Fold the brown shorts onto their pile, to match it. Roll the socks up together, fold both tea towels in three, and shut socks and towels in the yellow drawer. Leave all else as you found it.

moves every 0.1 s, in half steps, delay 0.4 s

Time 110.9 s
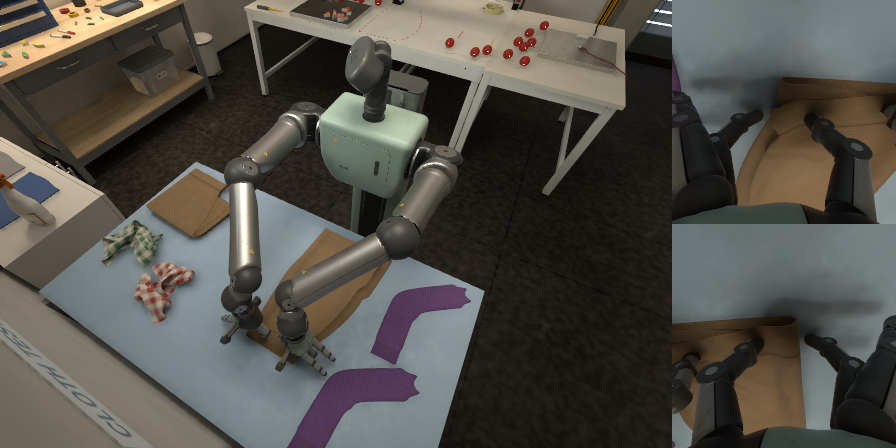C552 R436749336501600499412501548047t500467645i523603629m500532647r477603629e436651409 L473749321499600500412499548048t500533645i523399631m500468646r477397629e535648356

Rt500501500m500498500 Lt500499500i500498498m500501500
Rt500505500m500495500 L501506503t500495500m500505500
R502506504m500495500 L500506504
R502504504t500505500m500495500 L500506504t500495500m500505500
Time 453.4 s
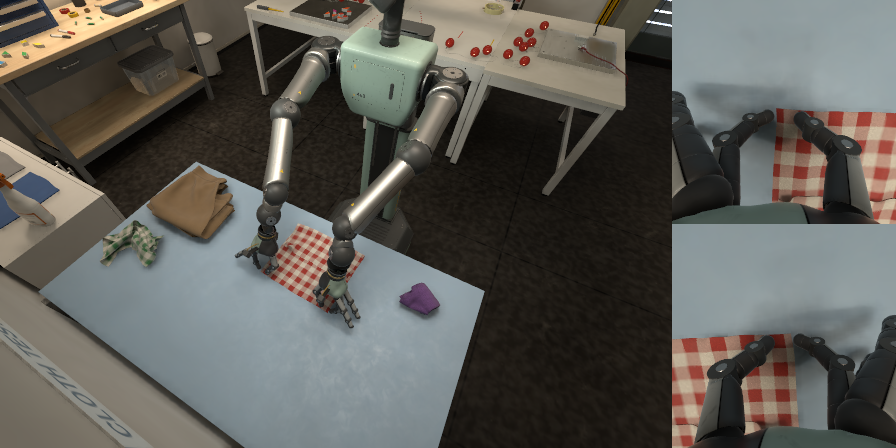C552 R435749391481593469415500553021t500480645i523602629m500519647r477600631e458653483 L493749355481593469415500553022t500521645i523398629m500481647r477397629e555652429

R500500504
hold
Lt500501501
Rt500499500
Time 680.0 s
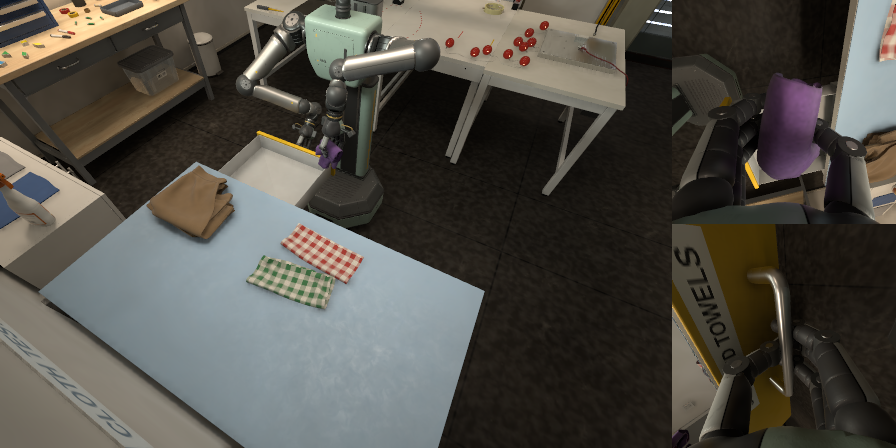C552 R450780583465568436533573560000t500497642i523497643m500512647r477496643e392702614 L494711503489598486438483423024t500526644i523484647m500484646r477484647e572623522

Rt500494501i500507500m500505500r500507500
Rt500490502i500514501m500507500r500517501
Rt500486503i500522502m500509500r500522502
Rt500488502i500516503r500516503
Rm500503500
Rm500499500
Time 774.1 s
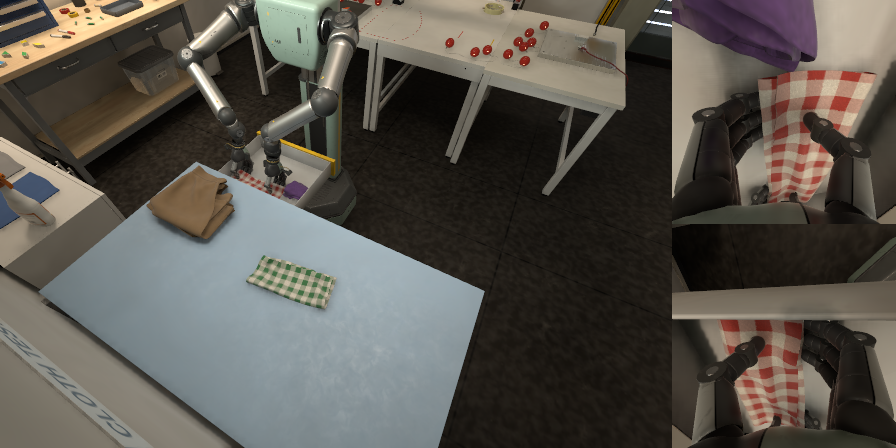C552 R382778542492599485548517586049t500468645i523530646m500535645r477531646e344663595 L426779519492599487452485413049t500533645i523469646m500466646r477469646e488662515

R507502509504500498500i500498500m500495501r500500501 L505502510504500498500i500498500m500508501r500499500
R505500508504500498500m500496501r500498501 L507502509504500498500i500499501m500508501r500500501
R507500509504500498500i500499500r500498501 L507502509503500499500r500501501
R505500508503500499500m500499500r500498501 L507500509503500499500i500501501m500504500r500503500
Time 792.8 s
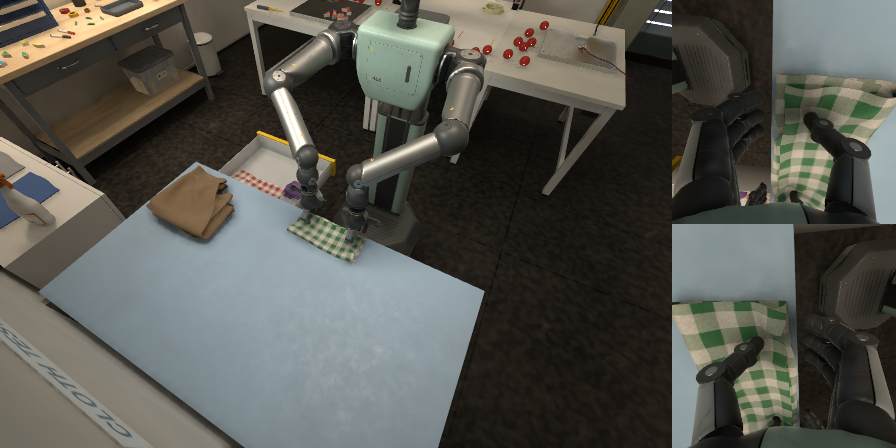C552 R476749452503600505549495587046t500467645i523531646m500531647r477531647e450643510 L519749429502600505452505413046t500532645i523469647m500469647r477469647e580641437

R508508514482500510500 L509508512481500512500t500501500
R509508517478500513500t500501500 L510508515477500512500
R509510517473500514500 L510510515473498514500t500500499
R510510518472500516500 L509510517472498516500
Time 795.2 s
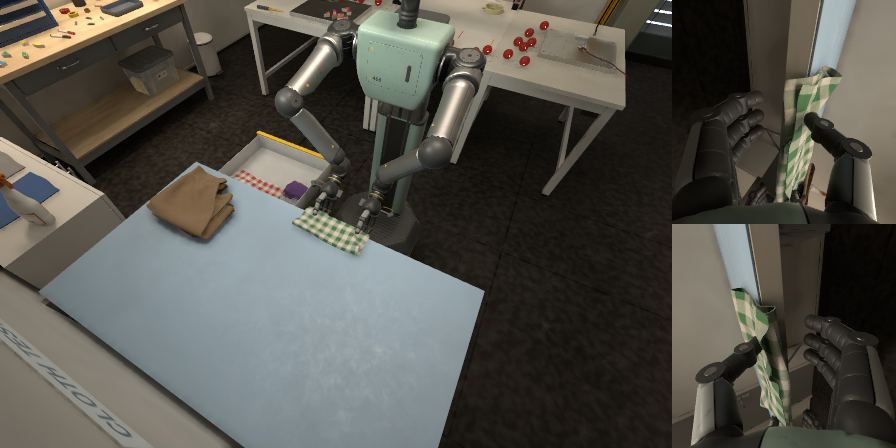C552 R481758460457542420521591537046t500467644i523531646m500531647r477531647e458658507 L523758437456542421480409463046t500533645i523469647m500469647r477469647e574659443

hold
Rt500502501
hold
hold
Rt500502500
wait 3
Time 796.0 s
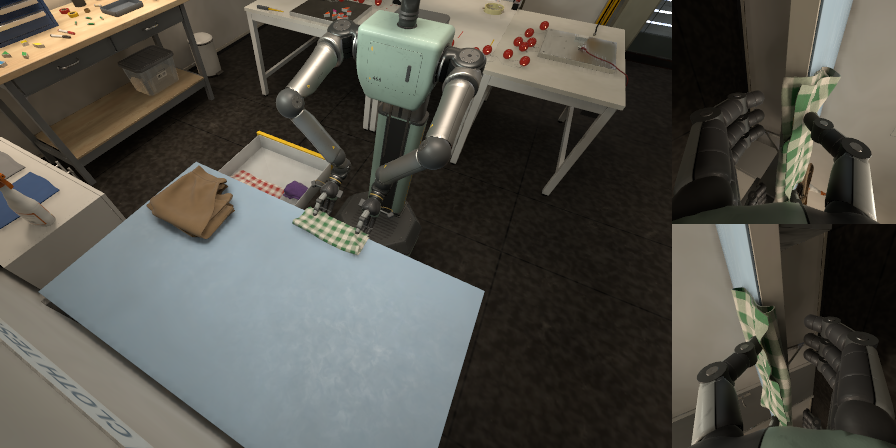C552 R481758460457542420520591537046t500467645i523531646m500531647r477531647e459658507 L524758437457542420480409463046t500533645i523469647m500469647r477469647e574660443

hold
Rt500502499
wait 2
R498496499502500501500t500503499i500499500m500498500r500499500 L494494494500502500500t500497500i500501500m500502500r500502500
R498492496t500505500i500495500m500495500r500495500 L491490488497502501500t500494500i500505500m500505500r500505500
R496490495503500499500t500505500m500495500 L491490488r500505500
R498488496504500498500t500504500i500495500m500495500r500495500 L495490492t500495500i500505500m500505500r500505500
R499488497504500498500t500505500i500495500m500495500r500495500 L498490496t500495500i500505500m500505500r500505500
R499490497504500498500t500505500i500495500m500495500r500495500 L500492500t500495500i500505500m500505500r500505500
R499492497504500498500t500505500i500495500m500495500r500495500 L502492504t500495500i500505500m500505500r500505500
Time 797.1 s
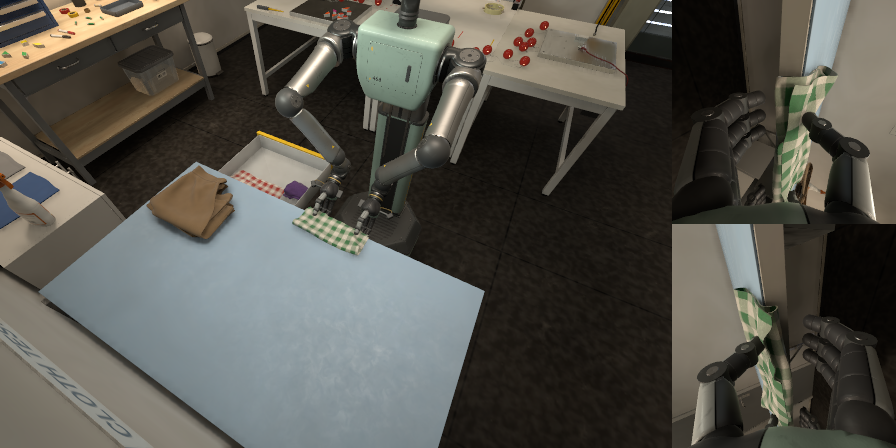C552 R480757459456543421520590538039t500471645i523528646m500527647r477528647e457657507 L522756435456541420480409464038t500529645i523473647m500473647r477472647e573658443

R499492497504500498500t500505500i500495500m500495500r500495500 L502492504t500495500i500505500m500505500r500505500
R500492500504500498500t500505500i500495500m500495500r500495500 L502492504503500499500t500495500i500505500m500505500r500505500
R502492501504500498500t500504500i500495500m500495500r500495500 L502494504504500498500t500495500i500505500m500505500r500505500
R502492504t500504500i500495500m500495500r500495500 L502492504505500496500t500495500i500505500m500505500r500505500
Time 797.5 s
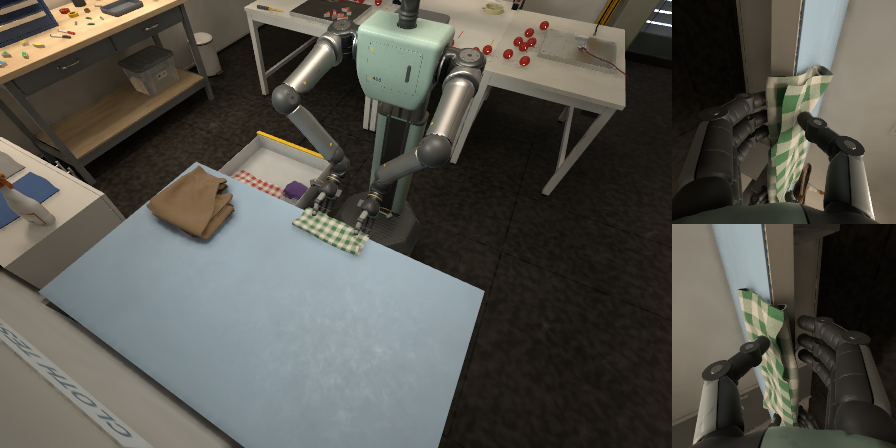C552 R480755458457546422522589541028t500476645i523522646m500522647r477522647e455655508 L522755434456541420480409464028t500523645i523478647m500478647r477478647e574657443

R502492504503500499500t500504500i500495500m500495500r500495500e495498501 L502492504507500497500t500495500i500505500m500505500r500505500
R502492504504500498500t500504500i500495500m500494500r500495500e496496502 L502492504508500495500t500495500i500505500m500505500r500505500
R503492502504500498500t500505500i500495500m500494500r500495500 L502492504508500495500t500495500i500505500m500505500r500505500
R502492504505500499500t500505500i500495500m500494499r500495500 L503492502510500495500t500495500i500505500m500505500r500505500
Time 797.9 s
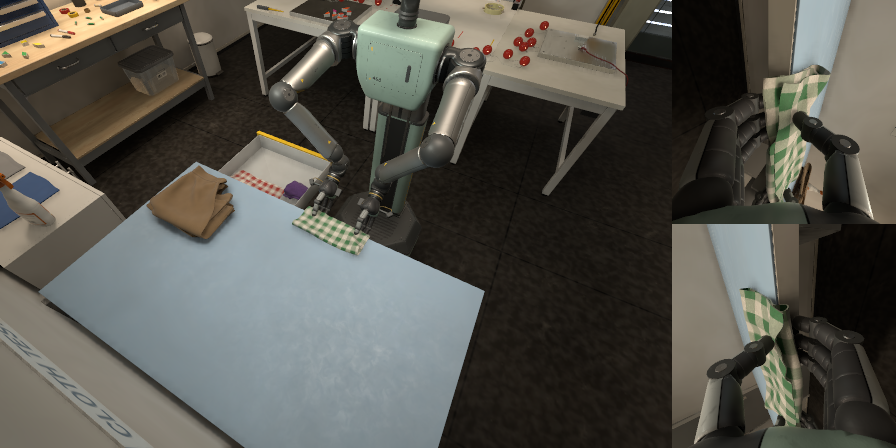C552 R480754458458549424523587543017t500481645i523516646m500516647r477516647e452653510 L522753435457544422478410461015t500517645i523484647m500484647r477484647e576656441

R501494505504500498500t500505500i500495500m500493499r500495500 L502494501510500495500t500495500i500505500m500505500r500506500
Rt500501500i500495500m500492499r500495500 L501496503507500497500t500495500i500505500m500505500r500506500
R502496501i500495500m500494500r500494500 Lt500494500i500505500m500506500r500506500
Ri500495500m500494500r500494500 Lt500493499i500506499m500507499r500506499
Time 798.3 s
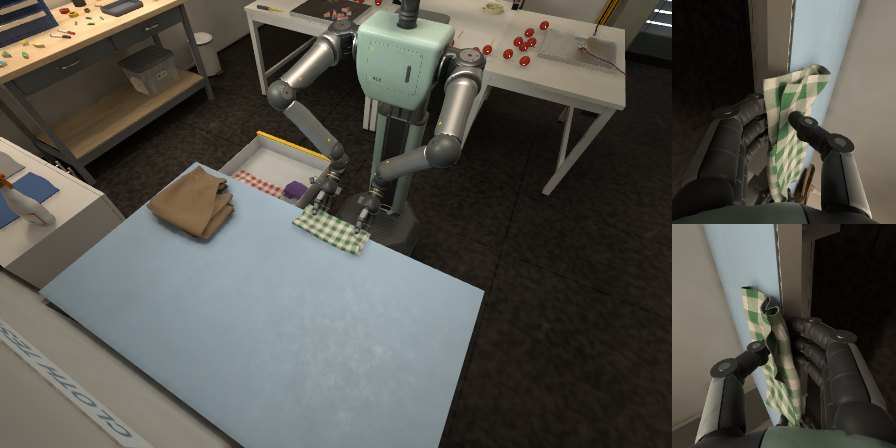C552 R480752458459552425525585546012t500483645i523512647m500513648r477512647e450653511 L522752435458550424475414456006t500513645i523489647m500489647r477489647e581654439

Ri500495500m500494500r500494500 Lt500498499i500506500m500508499r500506500
Ri500494499m500498499r500494499 Lt500495498i500501499m500504498r500501499
Rt500505499i500498499m500497498r500498499 Lt500490496i500502499m500507497r500503499
Rt500508497i500498498m500495497r500497498 Lt500488495i500502498r500503498
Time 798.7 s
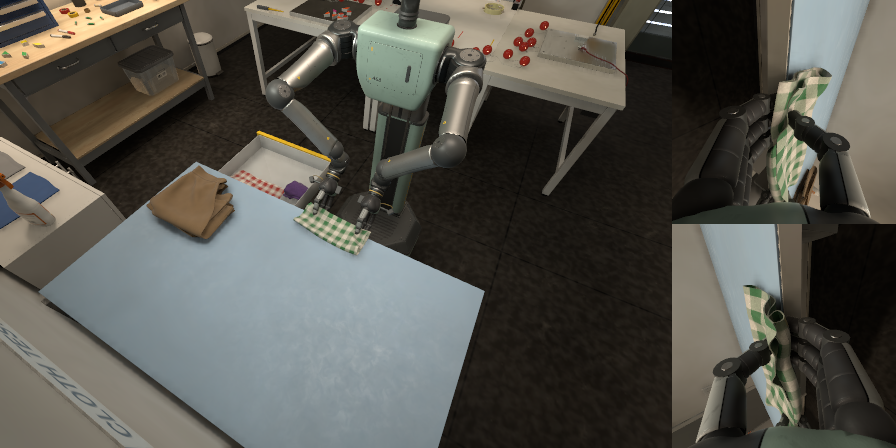C552 R480752459459553426525585547003t500484645i523506647m500506647r477506647e450652512 L522752436459553426474415454003t500511647i523495647m500491648r477495647e583653438

Lt500489496
Ri500498499
hold
Rm500495498
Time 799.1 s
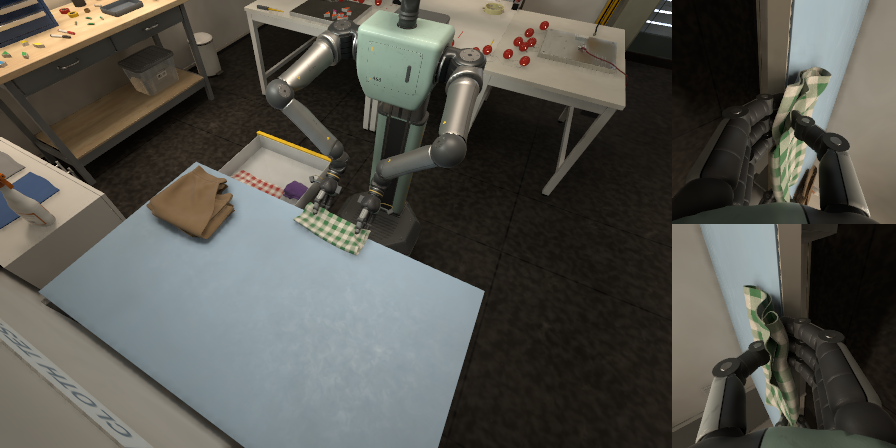C552 R480752459459553426525585547001t500485645i523503646m500504647r477503647e450652512 L522752436459553426474415454002t500511646i523497646m500492648r477497647e582653438

L502498501501500498500
R502490501503500499500 L501492503504500498500
R503480502507500497500 L500482504507498497500
R503470502510502495500 L500470504510498495500t500489496i500502500m500508497
R504464500513502494500t500507498r500497499 L499462502513500494500r500502499
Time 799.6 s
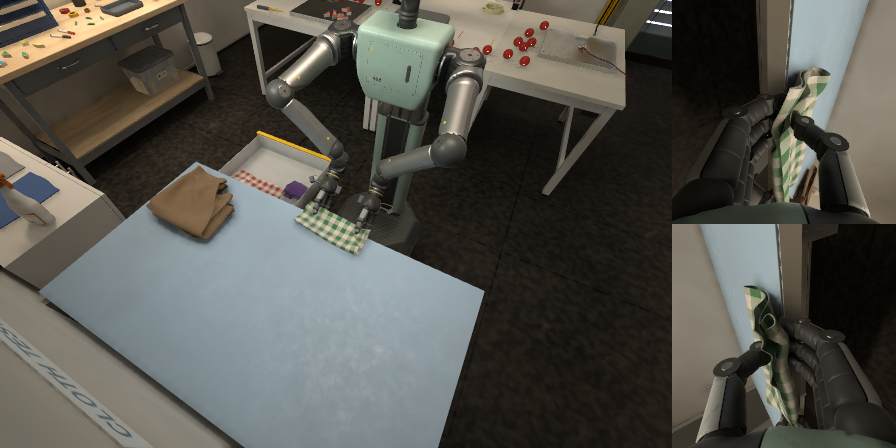C552 R480752459459553426525585547001t500486645i523502646m500505647r477503647e450653512 L523752436459554426474416453002t500511646i523497646m500491648r477498646e583653438

R500462496515500490500m500494498 L495458497514500492500t500489495i500503499m500509496r500503499
R497460489516500489500t500509497i500498500 L492460493517500491500t500488495m500510496
R497458486518500490500i500498499m500493497r500497498e484526535 L493460489518500490500t500487494i500503498m500511496
R496458488517500491500t500510496i500497499m500492497r500496498e495514516 L493458489518500490500r500503499e522528506
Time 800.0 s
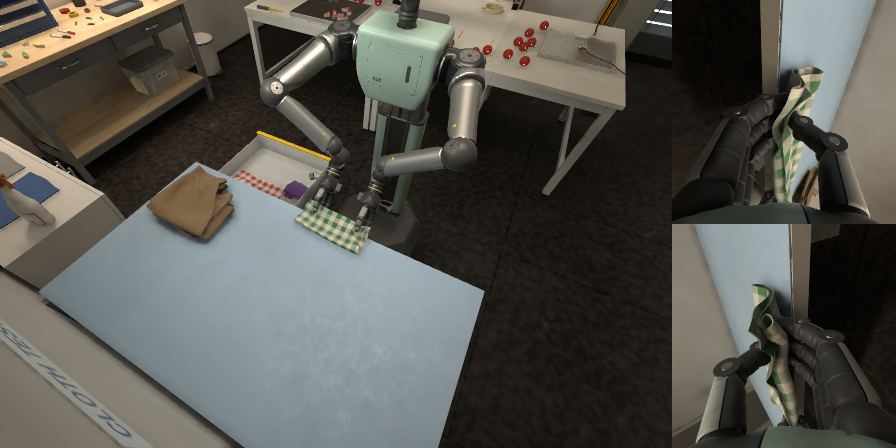C552 R480745459461561431529579554001t500486645i523502646m500505647r477502646e441656521 L522745436462561431470421446001t500509646i523498646m500491648r477499646e594655436

R495458490517500491500t500511495m500491496 L495458490518500490500t500487494i500503499
R495458492517500491500e500472484 L496458491517500491500e490474494
R499458495517500491500e501448475 L496458495517498491500r500503498e476450486
R500458496517502491500i500498499e500438472 L498458499516498489500e474438485
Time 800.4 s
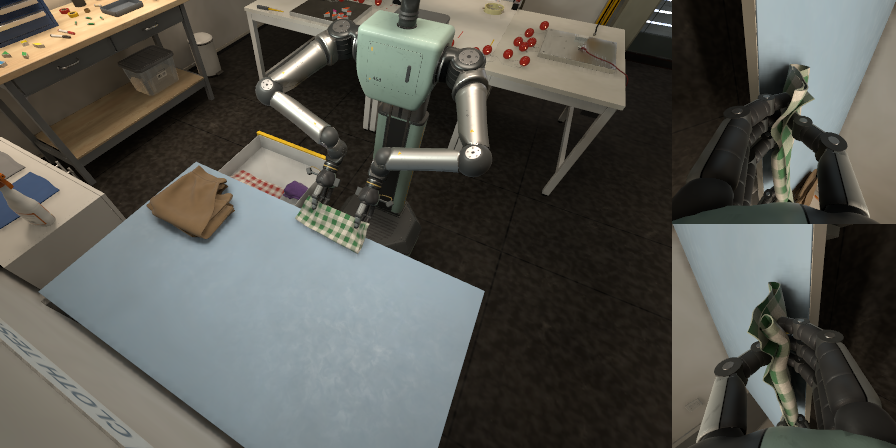C552 R479737456467572440535569564001t500487645i523501645m500505648r477501646e437660529 L520737434467573440465432436001t500509646i523499645m500490649r477500646e605662437

R502460501517502491500e501438479 L502460504515500490500e481438489
R504464509514500492500t500510496e500440484 L504462509514500492500r500502499e488440493
R509468520513500494500e503442488 L510466518511500493500e488444493
R515468525511500493500e504446489 L513468524511500493500m500512495e490444497
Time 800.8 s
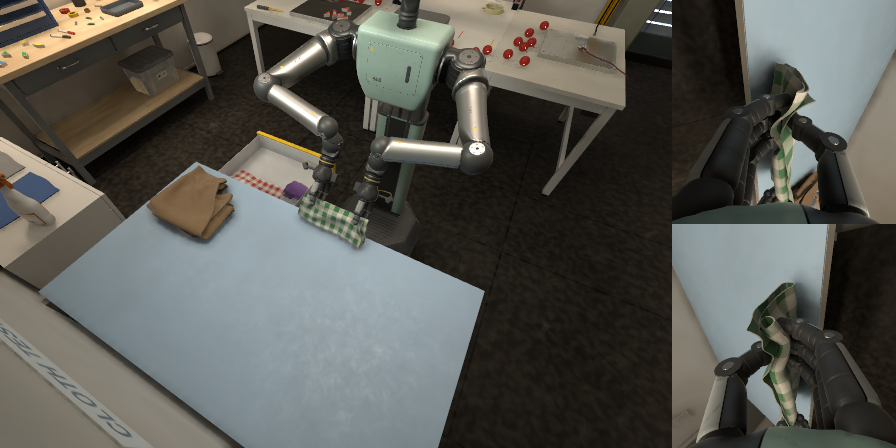C552 R479730455471581448539559571001t500487645i523500645m500506647r477500645e437651525 L520730432472581449461441429001t500508646i523499645m500490649r477501645e601653435

R514476523510500495500e504458493 L514478523509500493500e493460496
R510484518507500497500e500472496 L510484518507500497500e493470500
R505494510e500486496 L505492510504500498500
Lt500487494
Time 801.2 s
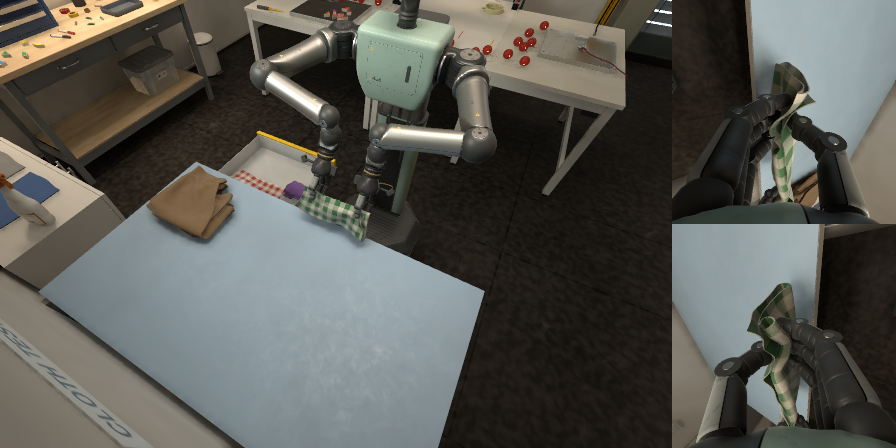C552 R481722459476587457542549576001t500487645i523500645m500506648r477500645e437638522 L522722436477587457458451423001t500508646i523499645m500490649r477501645e599640433

hold
hold
hold
hold
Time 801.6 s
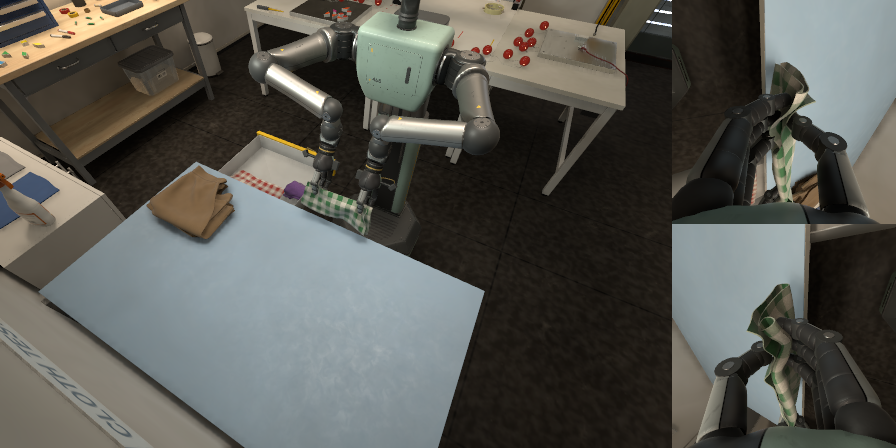C552 R482721461477588459542547577001t500487645i523500645m500506648r477500645e438633521 L523721438478589459457454422001t500508646i523499646m500490649r477501645e598635433

L501498503
hold
hold
B499496500
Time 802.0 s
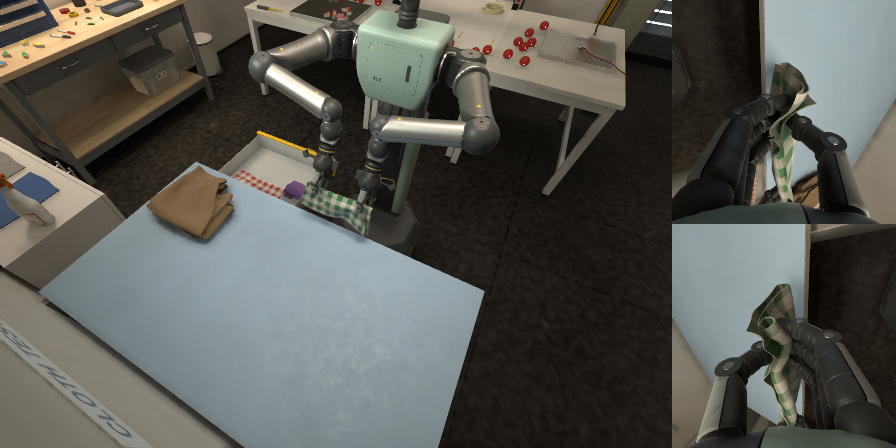C552 R482721461477588459542547577001t500487645i523500645m500506648r477500645e438634521 L523721438478589459457454422001t500508646i523499646m500490649r477501645e598635433

B498490500
B496481500
B494473500
B493465501
B491458501
R498498503 B490453500
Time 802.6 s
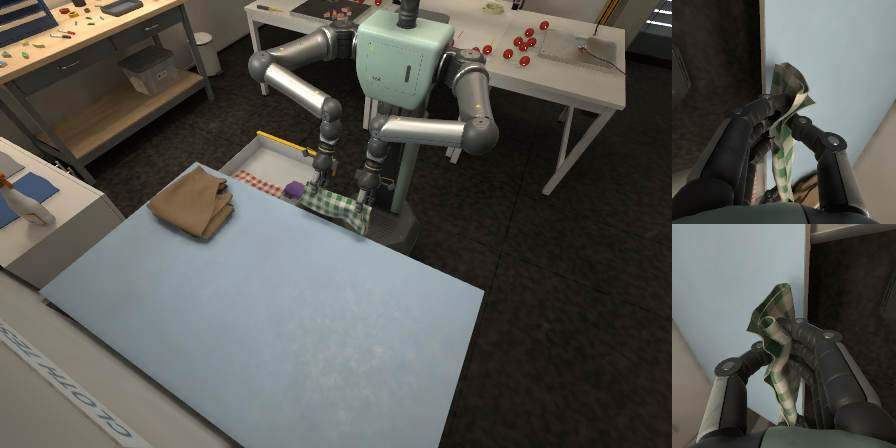C552 R480721462477588459542547577001t500487645i523500645m500506648r477500645e434634524 L521721439478589460457454422001t500508646i523499646m500490649r477501645e594635436

B489447500
B488442501
B487438501
B486435500
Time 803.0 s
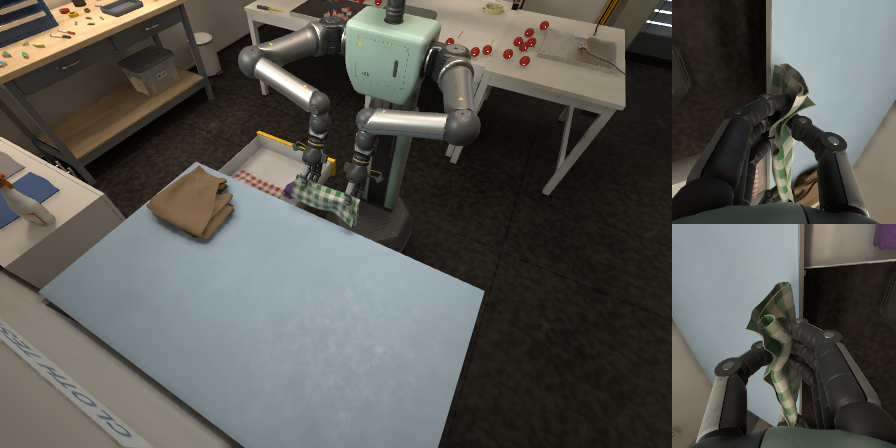C552 R467721473477588459542547577001t500487645i523500645m500506648r477500645e421634536 L509721450478589459457454422001t500508646i523499646m500490649r477501645e581635448

B486432501
B485431501
B485431501
B485431500
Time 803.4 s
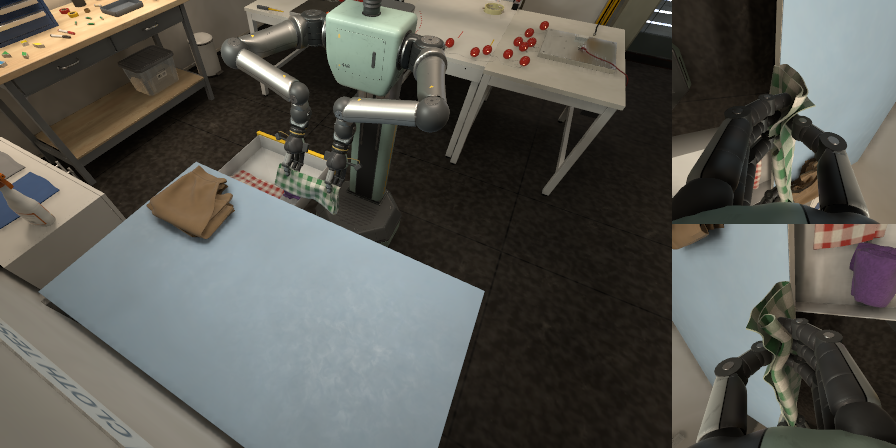C552 R448721490477588459542547578001t500487645i523500645m500506648r477500645e400634553 L489721467478589459458454422001t500508646i523499646m500490649r477501645e561635465

B486433500
B487435501
B488439501
B488444501
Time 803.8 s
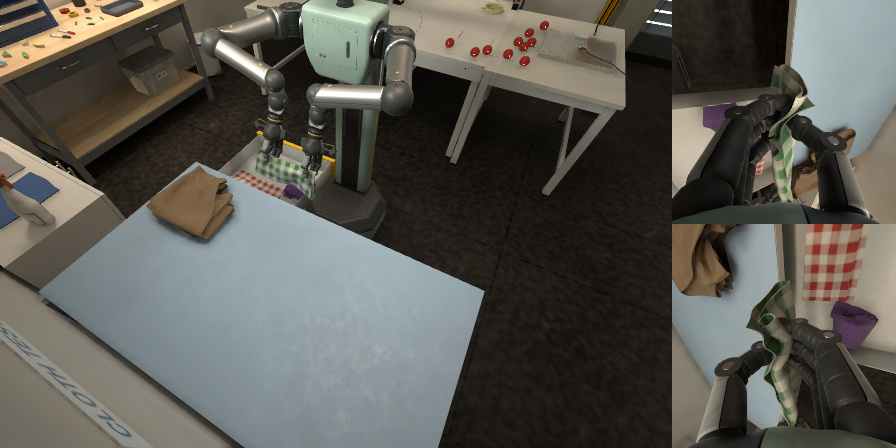C552 R421721513477588459542547578001t500487645i523500645m500506648r477500645e377634573 L463721490478589459458454422001t500508646i523499646m500490649r477501645e538635486

B489449501
B491455500
B492462500
B493469500
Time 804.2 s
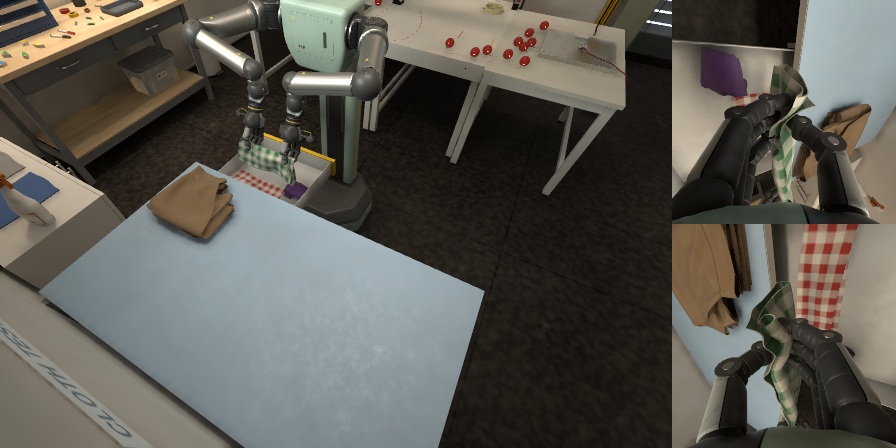C552 R403721528478588459542547578001t500487645i523500645m500506648r477500645e356634591 L444721506479589459458454422001t500508646i523499646m500490649r477501645e517635503

B495477500
B497484500
B499493500
hold
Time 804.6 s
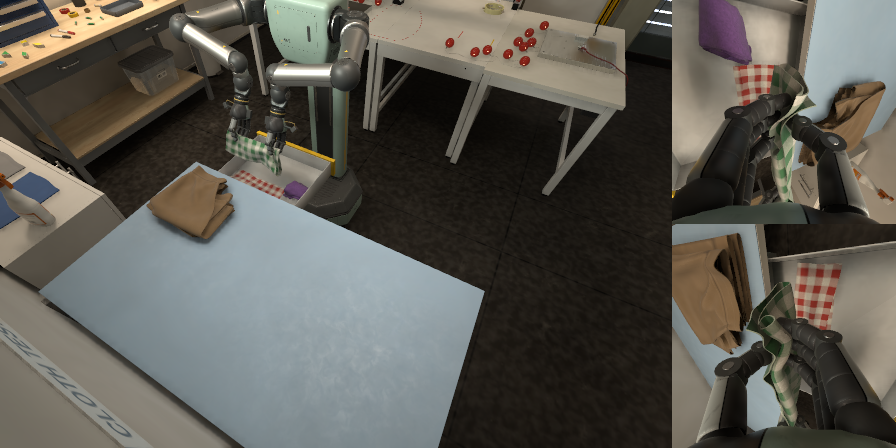C552 R388721541478588459542547578001t500487645i523500645m500506648r477500645e343634602 L430721518479589459458454422001t500508646i523499646m500490649r477501645e504635515

hold
hold
hold
hold
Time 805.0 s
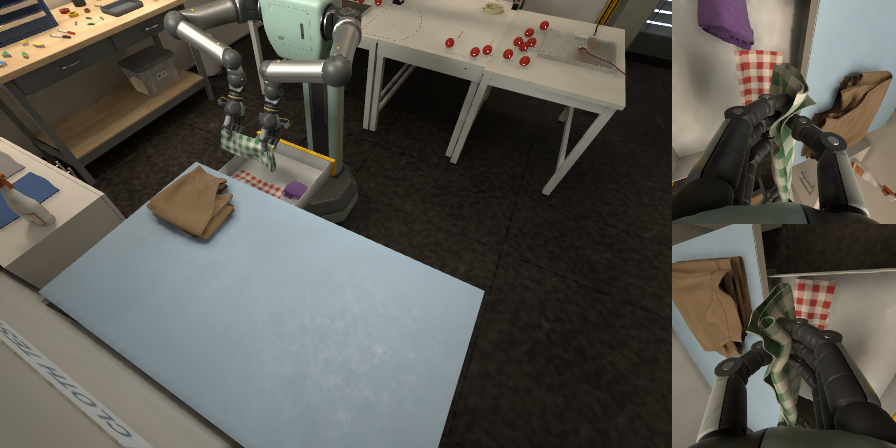C552 R384721544478588459542547578001t500487645i523500645m500506648r477500645e339634604 L425721522479589459458454422001t500508646i523499646m500490649r477501645e500635517

hold
hold
R508508510e505494496 L508510507e497492501
R513520517e510486487 L514522515499500502500e494484499
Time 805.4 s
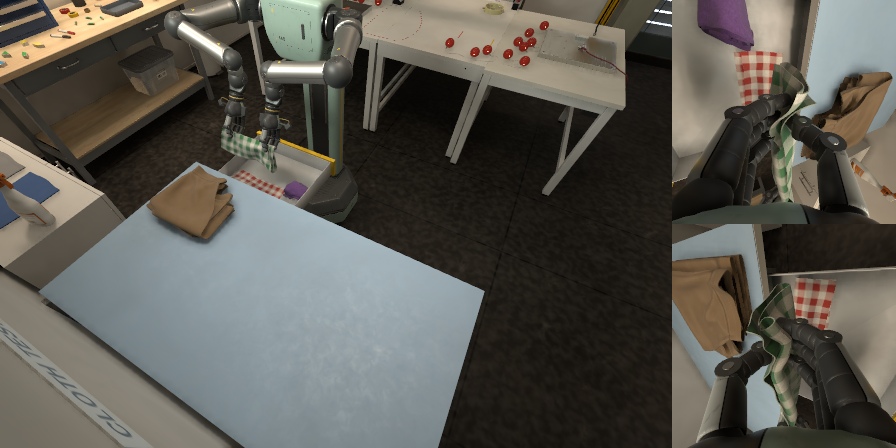C552 R384721544477588459542547578001t500487645i523500645m500506648r477500645e339634604 L426721522478589459458454422001t500508646i523499646m500490649r477501645e500635517

R518532525497500501500e516484482 L519530523496500502500e487484502
R517540529e517498480 L521538527e488498500
R519548530497500501500e515520483 L521546527497502501500e493520500
R517548526497500501500 L518548525496502502500e497534498
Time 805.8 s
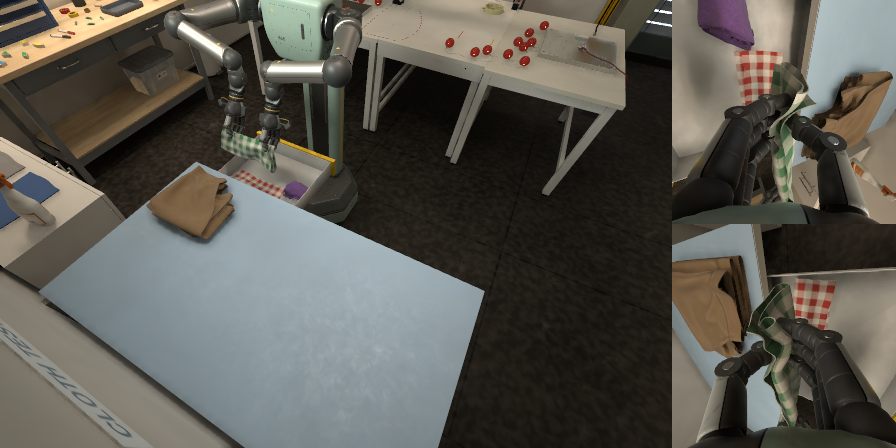C552 R385723546477588459542547578001t500487645i523500645m500506648r477500645e340632603 L427724523478588459458453422001t500508646i523499646m500490649r477501645e499633518

R513550522496500502500 L515550521496500502500
R510550518496502502500 L513550517496500502500
R509552517495500501500 L512552514496500502500
R507552516493500503500e502554504 L508552514495500504500e506552506
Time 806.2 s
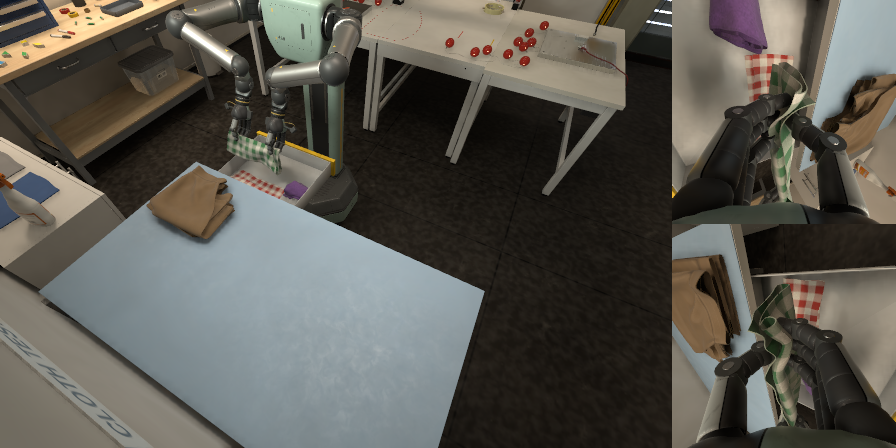C552 R389732551477587457541549577001t500487645i523500645m500506648r477500645e344635599 L430732528477587457458451424001t500508646i523499646m500490649r477501645e497636518

R505554515493500503500e504556505 L506554513493500503500e506552506
R505552510493500503500 L505552510493500503500
R503542507 L505542508495500504500
R501528505496500502500 L504528505496500502500
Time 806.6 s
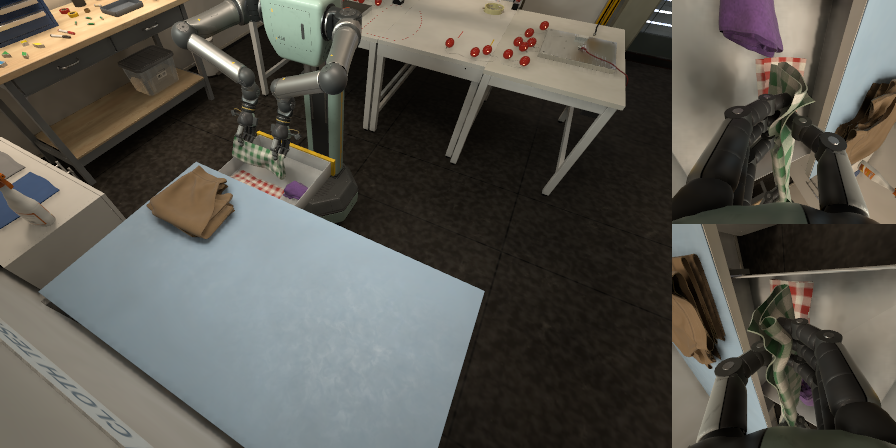C552 R391743554475585454541552575001t500487645i523500645m500506648r477500645e346645598 L433743531475586455459448425001t500508646i523499646m500490649r477500645e497646519

R502512504 L503512502
hold
R501498503 L502498501
hold
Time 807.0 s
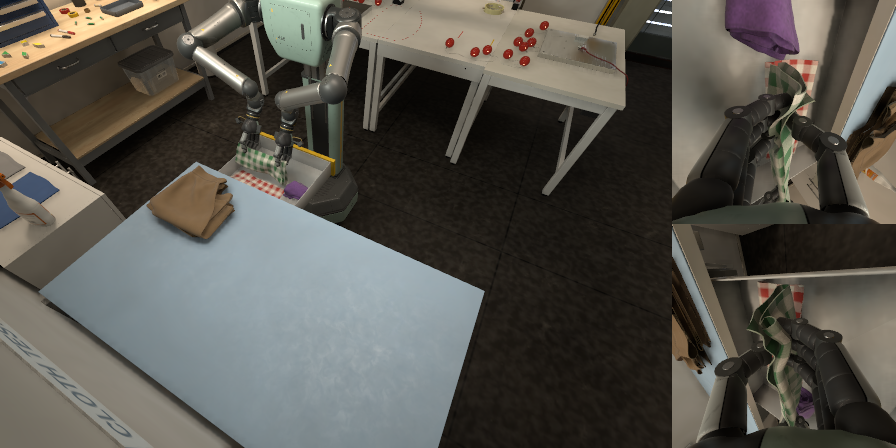C552 R391754555473583451540555573001t500487645i523500645m500506648r477500645e347653599 L434754532474583451460444427001t500508646i523499646m500490649r477500645e497654520

hold
hold
R500506496 L499504497
R499512490 L498512492499500502500
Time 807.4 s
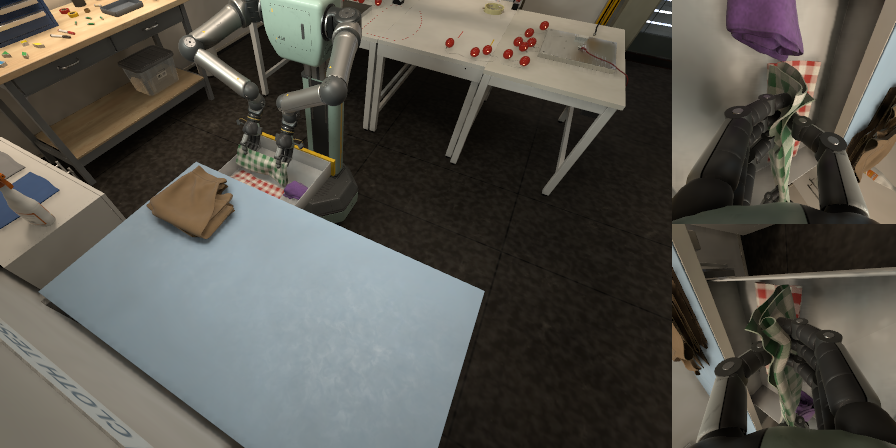C552 R391755556473583451540556572001t500487645i523500645m500506648r477500645e347653599 L434755532474583451460444427001t500508646i523499646m500490649r477500645e497654520

R499518490 L499518490
R502520492 L500520493498502503500
R506518501497500501500 L503518502
R509514512 L509516512497500501500
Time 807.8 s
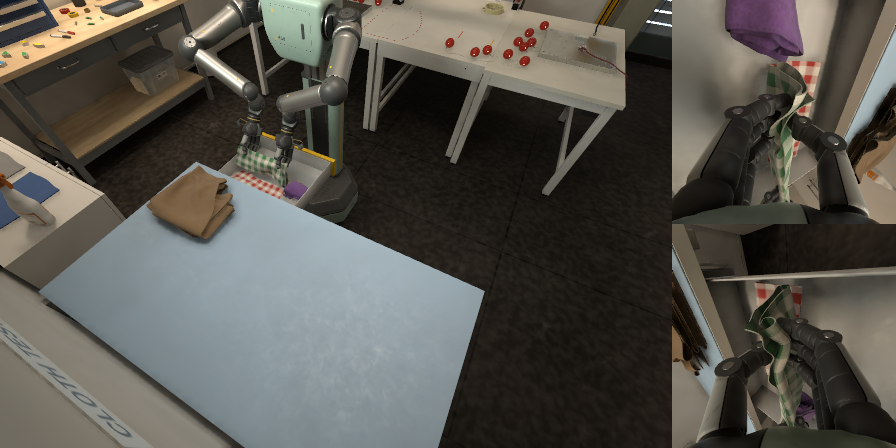C552 R391757554473583451540556572001t500487645i523500645m500506648r477500645e347654599 L434757531473583450460444427001t500508646i523499646m500490649r477500645e497655520

R512512523497500501500 L512514523497500501500
R515512530 L515512530
R516512528 L516512528499500502500
R515514525 L515514525
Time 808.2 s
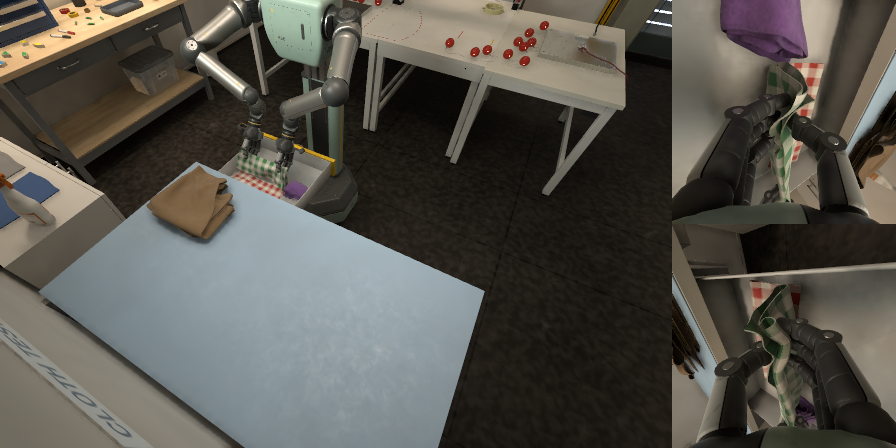C552 R392761555472582450540557572001t500487645i523499645m500506648r477500645e349657599 L435761532472582449461442429001t500508646i523499646m500490649r477500645e498656521

R513516524 L513516524
R513516522 L512518523503500499500
R513518522503500499500 L511518521
R511518521 L510518518503500499500
